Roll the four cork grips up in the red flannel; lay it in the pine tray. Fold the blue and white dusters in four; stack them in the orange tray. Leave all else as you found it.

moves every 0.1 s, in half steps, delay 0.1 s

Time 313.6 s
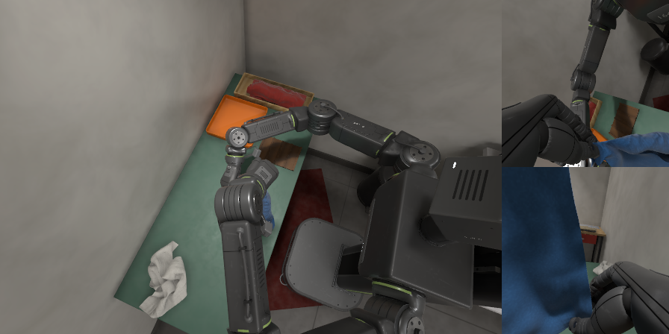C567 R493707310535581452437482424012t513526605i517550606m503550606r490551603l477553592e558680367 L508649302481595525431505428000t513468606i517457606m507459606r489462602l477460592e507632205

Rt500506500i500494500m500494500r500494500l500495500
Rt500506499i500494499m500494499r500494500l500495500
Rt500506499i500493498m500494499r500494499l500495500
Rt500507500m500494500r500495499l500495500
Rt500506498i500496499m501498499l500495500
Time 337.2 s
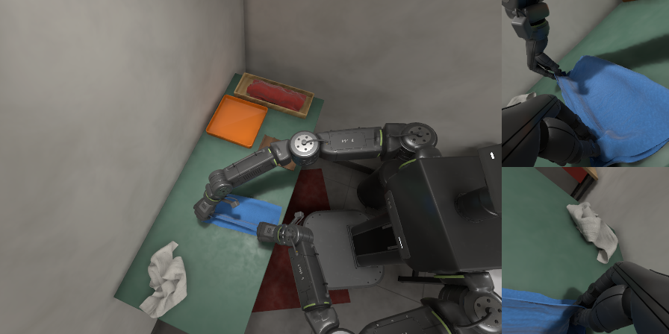C567 R461738299498600502425500434000t514533605i519541605m507541607r490538602l477540592e540681341 L516738284500600500595500468000t515467606i517456606m507458607r489462602l477460592e548673206

R482504500494518507500
hold
hold
hold
hold
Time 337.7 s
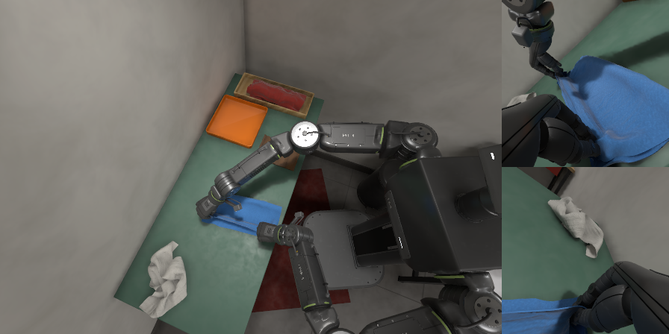C567 R462738300493600498417493445000t514533606i519541605m507541607r490538602l477540592e540678347 L516738284500600500595500468000t515467606i517456606m507458607r489462602l477460592e548673206

R478506497 L496508499
R475508494 L496512499
R472514489499500498500 L495518497
R468516488 L495520497
R466516489 L495520497
R465514491 L495518497
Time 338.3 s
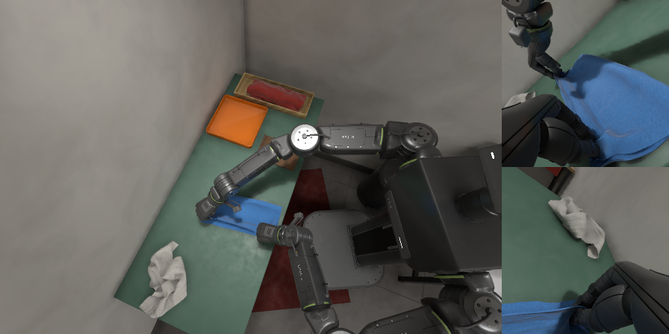C567 R461740298494600497417493445000t514533606i519541605m507541607r490538602l477540592e540680345 L516740284500600500595500468000t515467606i517456606m507458607r489462602l477460592e548674206

hold
hold
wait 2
R472504505 L496502501500500500500
hold
hold
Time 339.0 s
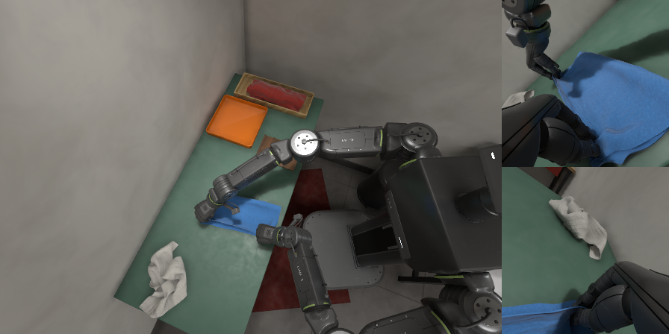C567 R460741297494600497417493444000t514532606i519541605m507541607r490538602l477540592e540681341 L516742283500600500595500468000t515467606i517456606m507458607r489462602l477460592e548675205

L496504499
hold
Ri497488494 L496506501t500475489i500513495r500499500
R473504502t500515494i498495498m497498497r499506501l499504500 L498506501t500485494i500506498m497503497r499494501l498495501
R471504501t499498498i499510501m497511499r499512501l497515501 L499508504499500498500t498502498i500492501m496491499r499485501l498488501
R469504501t499488499i499512500m499514500r499518501l499518500 Lt498513499i499487499m498486499r499479501l500480500
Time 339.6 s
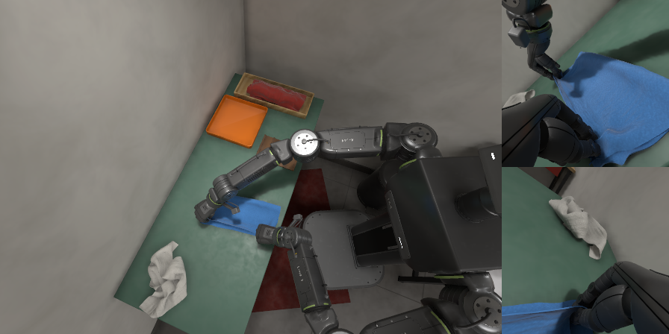C567 R460741297494600497417493444000t514533605i519542605m506541606r489539602l477541592e540681341 L515741283500600501595500468000t515467606i519456606m506457607r489461603l477459592e548675205

R467504500500502500500t500486499i499517500m499517500r500513500 Lt498515499i500485499m499487499r500486499
R467504502t500489500i499511499m499510499r501508499l501507499 Lt499512500i500491499m500490499r501493499l501491499
R464504504r501505499l501504500 L496502501t499505500m500495500r501498499
R464504505501502502500i500501500m500501500 Lt500501500m500498500
R464504505
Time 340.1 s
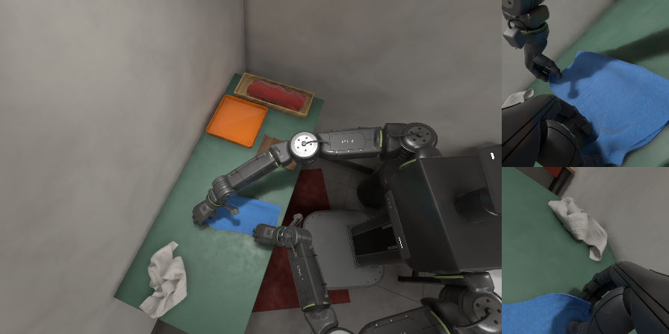C567 R460741296495600496417493445026t513520604i517559605m503559605r489558602l476560592e540682339 L516742283501600500595500468027t513480604i518441605m504441605r489442602l476440592e548675206

R461504507 L498504501
L498504501
R464504505
R463504507 L496504501498500500500
hold
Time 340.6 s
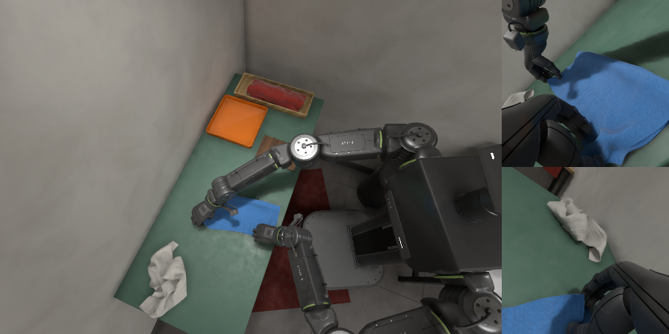C567 R459741295494600496417493444027t513519604i518559605m503559605r490560602l477561592e540682338 L516741283500600500595500468027t513480604i518441605m504441605r489441602l476440592e548675205

L496504501
hold
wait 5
R465498510 L498496501
R465490508500502502500 L498488501
R466476506499502504500 L496474499502500500500
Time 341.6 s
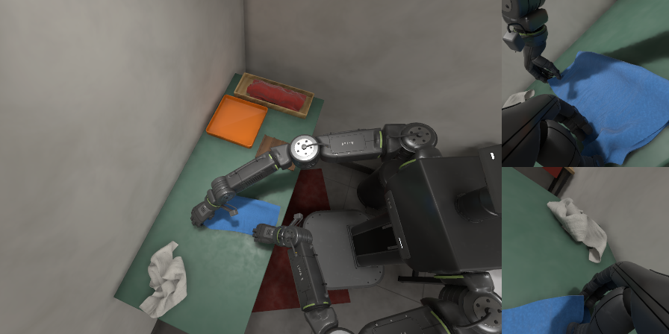C567 R458741295494600496417493444027t513519604i518559605m503559605r490560602l477561592e540683337 L516741283500600499595499468027t513480604i518441605m504441605r489441602l476440592e548675206

R468466504 L496466499
R480460505499502506500 L495464497500504500500
R496458509497500505500 L491464494500508500500
R516458518494500507500 L488468491500516500500
R534456523492498508500 L487472486500522498500e510460467
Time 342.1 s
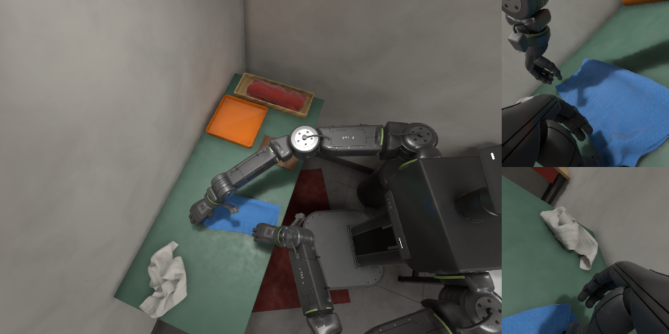C567 R459733295490599494417489445027t513519604i518559605m503559605r490560602l477561592e539678343 L515733282499600500594501466027t513480604i518441605m504441605r489441602l476440592e548671203

R545456528491498510500 L485476484500526498500e511454466
R551456529491498510500 L484478482500528498500e513458462
R552456529492498508500 L484480482500528500500
R552454529492498508500 L482476481500528500500
R553462534492498508500 L483480484500526500500
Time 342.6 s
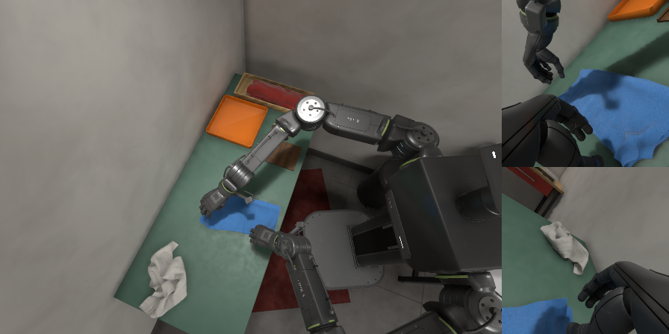C567 R470723301483598488419479445027t513519604i518559605m503559605r490560602l477561592e543668364 L513728279500600500586500449027t513480604i518441605m504441605r489441602l476440592e550666198

R554470538494498507500 L483482484499526498500
R555480544495498505500 L485488486499526498500
R554490550495500505500 L486492488499526498500
R555498553 L486494488500524498500
R555500555497500503500 L488496491500524500500
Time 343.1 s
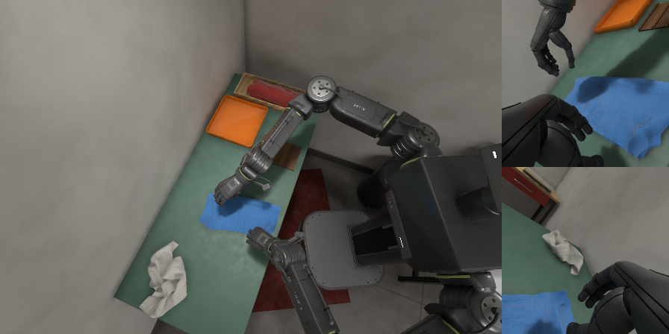C567 R483717309477596484420472446027t513519604i518559605m503559605r490560602l477561592e553666380 L511724276500600500575500434027t513480604i518441605m504441605r489441602l476440592e551661195

R556500555497498503500 L486494488500524500500
R556500555497498503500 L486494488500524500500
R556500555497498503500 L486494488500524498500
R553500552497500503500 L484494488500524498500
R547502544497500503500 L486494490500520500500
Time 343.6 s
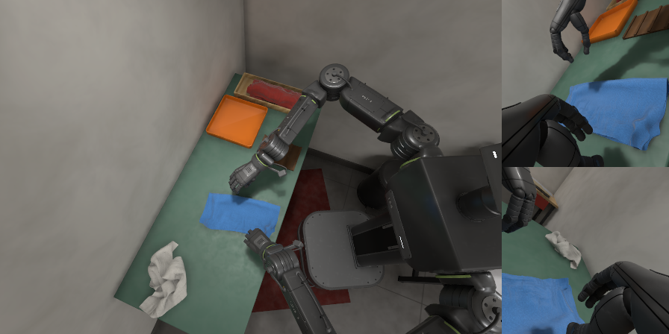C567 R495717321474595482422468447027t513519604i518559605m503559605r490560602l477561592e565667394 L510722274500600500563500423027t513480604i518441605m504441605r489441602l476440592e552660193

R535502535 L485496492500516500500
R519504521
L491502496
hold
R496504501
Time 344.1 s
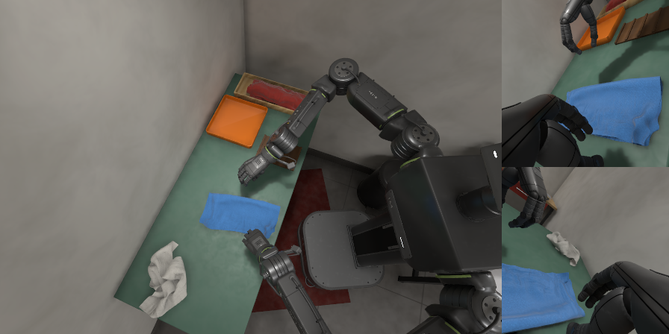C567 R501716326472594481422466447027t513519604i518559605m503559605r490560602l477561592e574667400 L509721273500600500556501417027t513480604i518441605m504441605r489441602l476440592e553660192

hold
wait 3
R496502501 L493502494
L493502494498502500500
hold
R496502501
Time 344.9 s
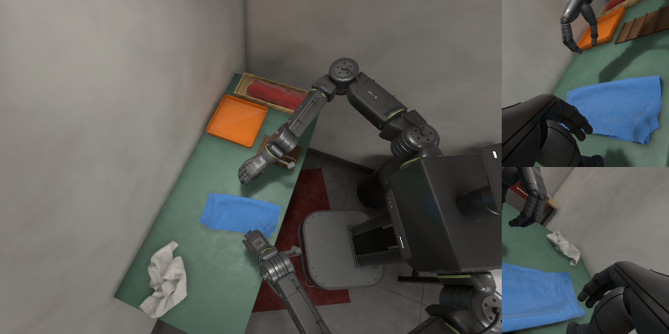C567 R502716326473594481422467447027t513519604i518559605m503559605r490560602l477561592e575667400 L509721272500600500556500417027t513480604i518441605m504441605r489441602l476440592e553660192

hold
L492504498500500498500
hold
R497506495500500498500 L489502495
R500510484501500496500 L484498490500498500500
R506516468504502493500e507494506 L473494483e514472479
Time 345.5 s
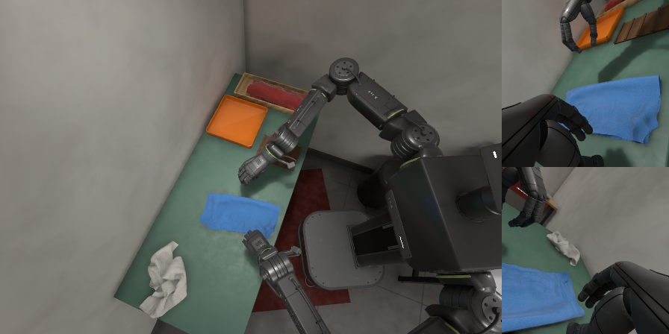C567 R502716327473594481422467447027t513519604i518559605m503559605r490560602l477561592e575667400 L509721272500600500556500417027t513480604i518441605m504441605r489441602l476440592e553660192

R510524451507504489500 L463488474500494500500e516468477
R513528439510504486500 L454486468500494498500
R514532433510504484500 L451484465500492498500
R517532432510504486500 L449484465500494498500
R517532432510506486500 L449484465500494500500
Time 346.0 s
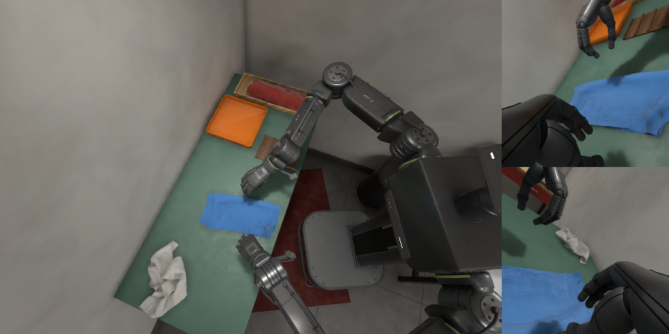C567 R505720317479597486419475447027t513519604i518559605m503559605r490560602l477561592e568668395 L503718268500600500559500419027t513480604i518441605m504441605r489441602l476440592e553659191

R516536434510506486500 L448484467500492500500
R513540437510504484500 L448484467500492500500
R511548445510504484500 L447486464498492500500
R510556453508504483500e473510469 L445486464498490500500
R506560458508504485500 L443488463498490500500
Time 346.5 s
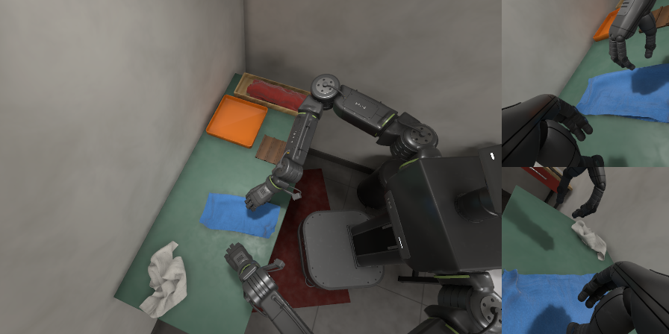C567 R509728305489599493415487449027t513519604i518559605m503559605r490560602l477561592e558672386 L494715261500600501563500422027t513480604i518441605m504441605r489441602l476440592e553660191

R506562460508504485500 L443488463500490500500
R504560466507504487500 L448488467500490500500
R503550472507502489500 L455490472500492500500
R501536480504502493500 L466494479
R499522487503500495500
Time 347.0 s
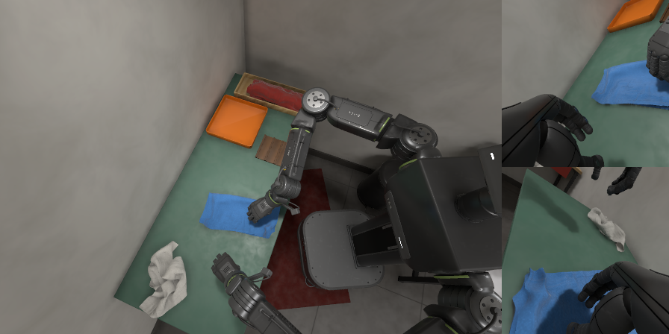C567 R511739297498600498413497451027t513519604i518559605m503559605r490560602l477561592e552676377 L485712254501600501568500427027t513480604i518441605m504441605r489441602l476440592e553661192

L485500494
R496506499
hold
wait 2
R496506499
R496508499
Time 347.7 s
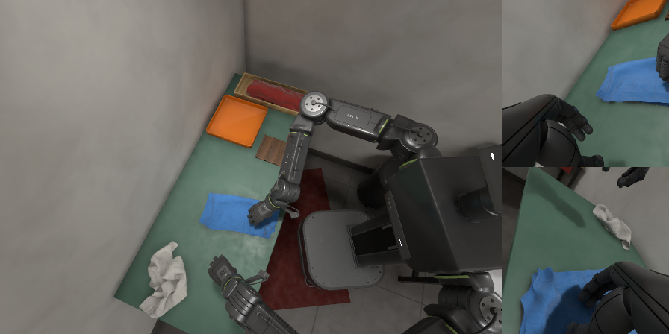C567 R512741296500600500413500451027t513519604i518559605m503559605r490560602l477561592e551677375 L484711253500600500569500427027t513480604i518441605m504441605r489441602l476440592e552661193

hold
R496508499
R496508499
R496510499
R496510499
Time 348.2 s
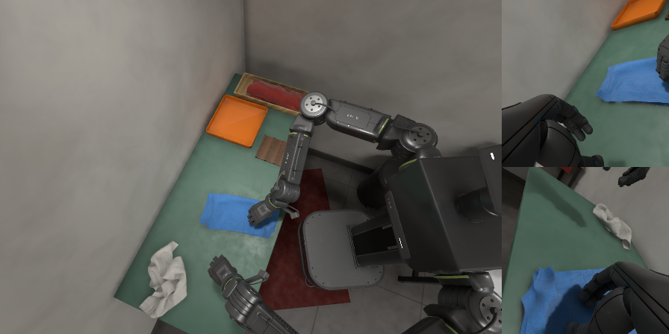C567 R512742296500600500413500451027t513519604i518559605m503559605r490560602l477561592e551678375 L484711253500600500569500427027t513480604i518441605m504441605r489441602l476440592e552661193

R496510499
R496510499
hold
R496508499
R496508499
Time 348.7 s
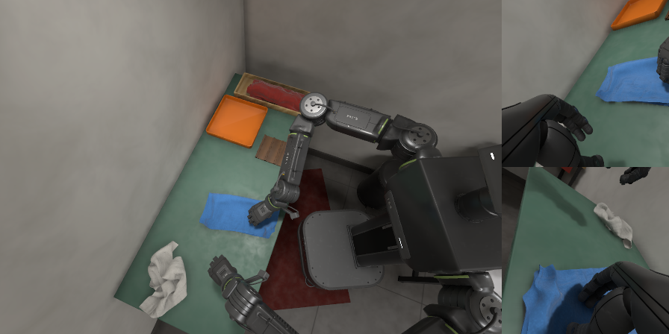C567 R512743296500600500413500451027t513519604i518559605m503559605r490560602l477561592e551678375 L484711253500600500569500427027t513480604i518441605m504441605r489441602l476440592e552661193

hold
hold
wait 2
R500506498
R507508496
R515508491
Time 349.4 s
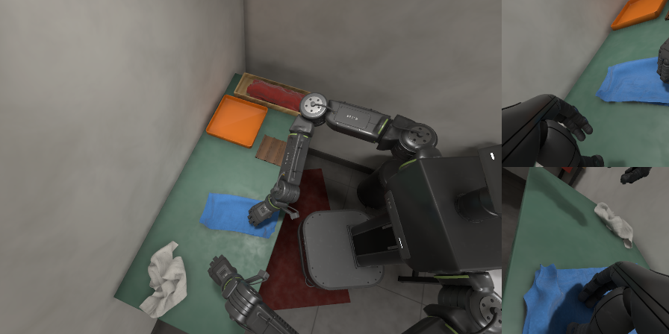C567 R512743296500600500413500451027t513519604i518559605m503559605r490560602l477561592e551679375 L484711253500600500569500427027t513480604i518441605m504441605r489441602l476440592e552661193

R521508489
R526508488
R528508486
R528508486m500499500
R530508487t500501501
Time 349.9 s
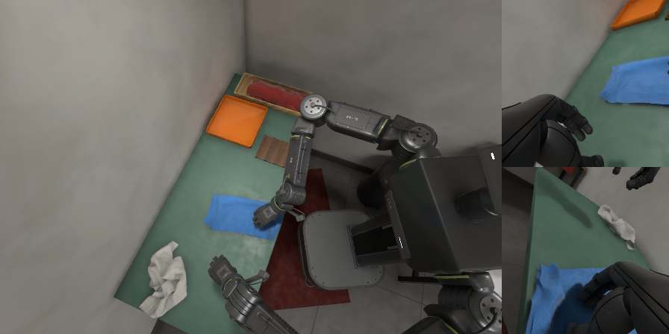C567 R517743294500600500413499452027t513519604i517559605m503559605r490560602l477561592e551680375 L484711253500600500569500427027t513480604i518441605m504441605r489441602l476440592e552661193

R530508487
R530508489500502498500
R523508489i500499500
R518508492
R510508494t500498500
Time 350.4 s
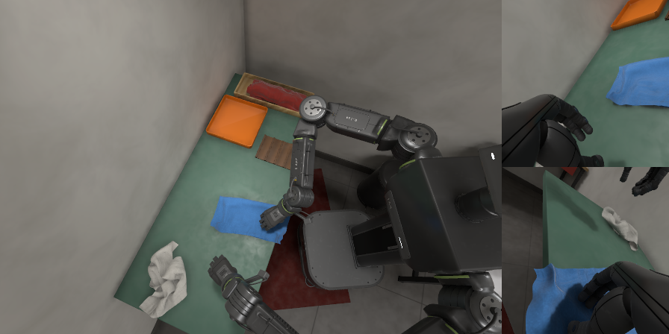C567 R523743291500600499412500452024t512522605i517559605m503558605r490560602l477561592e551682375 L484711253500600500569500427027t513480604i518441605m504441605r489441602l476440592e552661193

hold
Rt501497500
Rm500501500
hold
Ri501500499
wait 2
R503508497502498499500i500501500
R507510496i499501501
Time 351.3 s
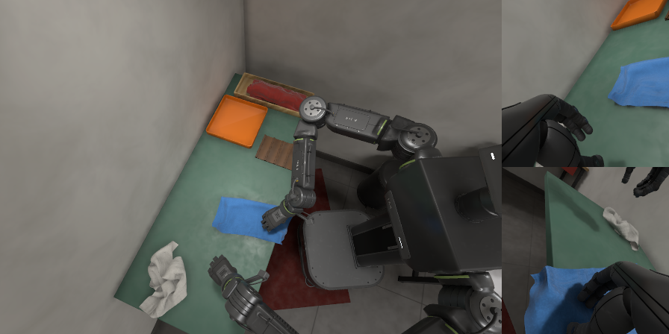C567 R525743291500600499412500452026t513520604i518558605m503559605r490560602l477561592e551682374 L484711253500600500569500427027t513480604i518441605m504441605r489441602l476440592e552661193

R507510496
hold
Ri500499500
hold
hold
R502502500499500506500t500492500i500506500m500506500r500506500l500506500
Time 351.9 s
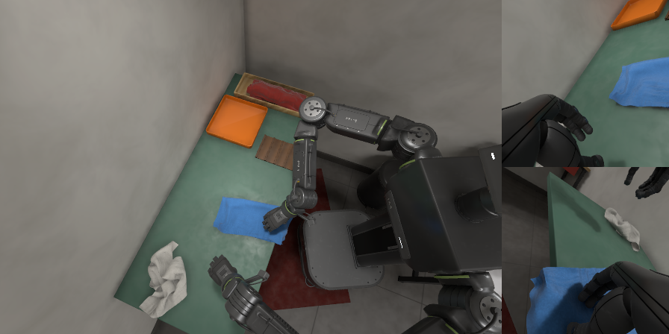C567 R526743290500600500412500452027t513520604i517559605m503559605r490560602l477561592e551682374 L484711253500600500569500427027t513480604i518441605m504441605r489441602l476440592e552661193

R506492501495500513500t501485500i501513500m500513500r500511500l501508500
R510478502488502524500t501484499i501514499m500513500l501508499
R514466503484504531500t500491500i500506500m500505500l500506499
R520464503480506538500t499500500i499500500
R526470504480508540500t499504500m500498500e537528532
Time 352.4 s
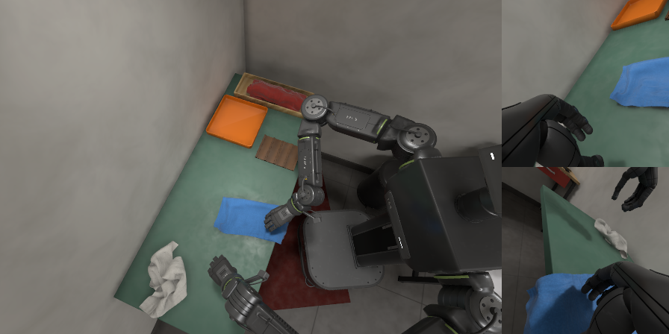C567 R528739291487599494413485454055t513504604i518572605m503571605r490570602l477571591e554684377 L484711253500600500569500427027t513480604i518441605m504441605r489441602l476440592e552661193

R534482502481508543500i500498500
R541492502481510543500t500502500
R547500501481510543500e550572512
R549502502479510542500e562582509
R547508501482510541500e570588507
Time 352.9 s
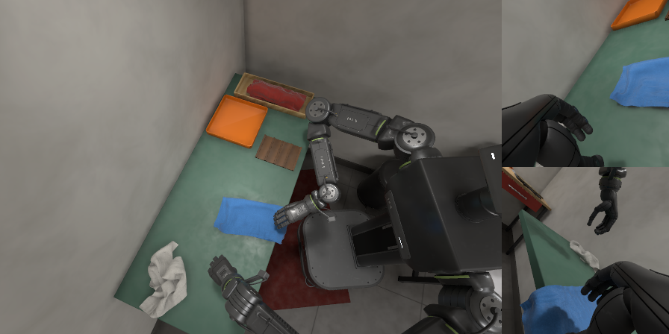C567 R535735291458589482419454463049t513508604i518570605m503570605r490570602l477572591e561692382 L484711253500600500569500427027t513480604i518441605m504441605r489441602l476440592e552661193

R543512502482508539500e575584504
R537520501485508535500e578580501
R533528502487506534500e579574499
R533532500490506533500e577568496
R531534501490506533500e578562494
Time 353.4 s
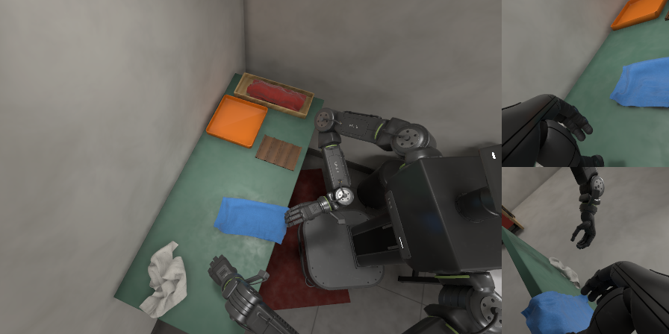C567 R542736292435572476432431474049t513509604i518570605m503570605r490571602l477572591e574707382 L484711253500600500569500427027t513480604i518441605m504441605r489441602l476440592e552661193

R527534500491504529500e574554493
R518534500491504527500e567546494
R509534498492502523500e557538494
R500534498493500519500e547530493
R499532498494500515500e538522495
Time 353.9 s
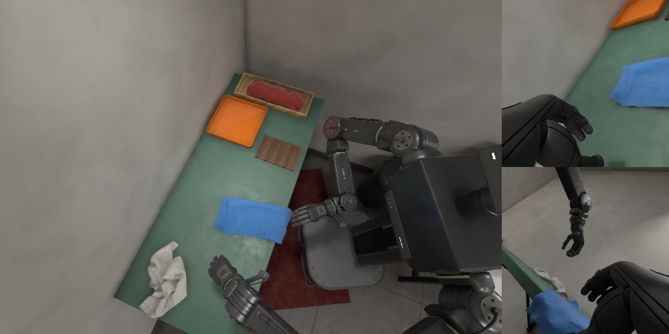C567 R547742292422556474447417482049t513509604i518570605m503570605r490570602l477572591e585717381 L484711253500600500569500427027t513480604i518441605m504441605r489441602l476440592e552661193

R497526497497500512500e534518496
hold
hold
hold
R498506500
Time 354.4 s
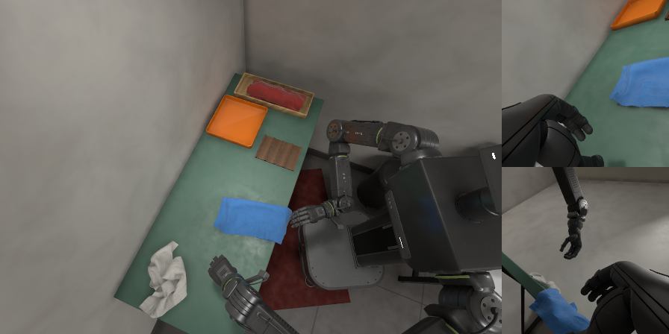C567 R546745292418551473452414483049t513509604i518570605m503570605r490570602l477572591e589720379 L484711253500600500569500427027t513480604i518441605m504441605r489441602l476440592e552661193

hold
hold
hold
hold
R500506498
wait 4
R496506499499500506500t500495500i500506500m500505500r500505500l500503500
R496508499497500512500t500491500i500509500m500509500r500509500l500506499e527510498
